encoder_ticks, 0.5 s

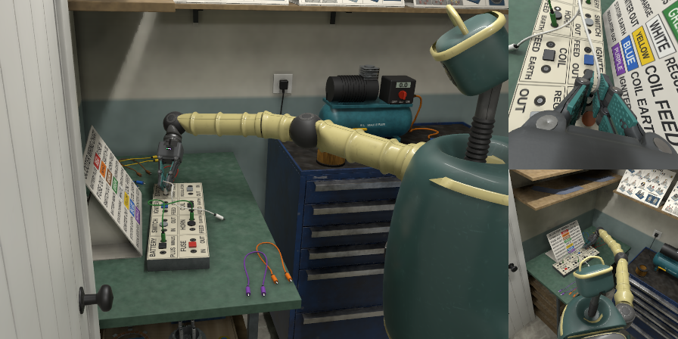R joints 92 23 76 34 -33 -93 -102, 981 -183 84, -25 67 -70, 93 36 1, 11. Torso joints 595. Base. Camera 32 1132 813, 39 -84 -38, -90 -44 4
3090,2307,2914,2434,1672,990,886,11,595,0,0,2048

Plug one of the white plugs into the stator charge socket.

3085,2304,2911,2428,1666,991,883,1,594,0,0,2048
